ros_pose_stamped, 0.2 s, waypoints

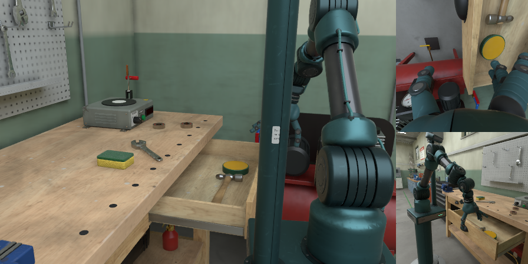R 626 80 161, 4 20 -98, 17 96 20, 119, tips 0 -70 144, 35 102 129, 12 67 147, -12 67 147, -35 103 129. Camera -709 246 562, 95 10 -28, 11 -99 1
pose: {position: {x: 0.6259, y: 0.0799, z: 0.1607}, orientation: {x: 0.086, y: 0.991, z: 0.101, w: 0.009}}
gripper: {position: 0.1186}
thumb: {thumb_x: 0.0000, thumb_y: -0.0696, thumb_z: 0.1444}
index: {index_x: 0.0345, index_y: 0.1023, index_z: 0.1295}
middle: {middle_x: 0.0115, middle_y: 0.0671, middle_z: 0.1469}
ring: {ring_x: -0.0115, ring_y: 0.0674, ring_z: 0.1467}
little: {little_x: -0.0345, little_y: 0.1028, little_z: 0.1290}

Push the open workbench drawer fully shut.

pose: {position: {x: 0.6118, y: 0.0248, z: 0.1477}, orientation: {x: 0.086, y: 0.986, z: 0.141, w: 0.013}}
gripper: {position: 0.1190}
thumb: {thumb_x: 0.0000, thumb_y: -0.0706, thumb_z: 0.1450}
index: {index_x: 0.0345, index_y: 0.1023, index_z: 0.1292}
middle: {middle_x: 0.0115, middle_y: 0.0668, middle_z: 0.1468}
ring: {ring_x: -0.0115, ring_y: 0.0672, ring_z: 0.1468}
little: {little_x: -0.0345, little_y: 0.1023, little_z: 0.1293}
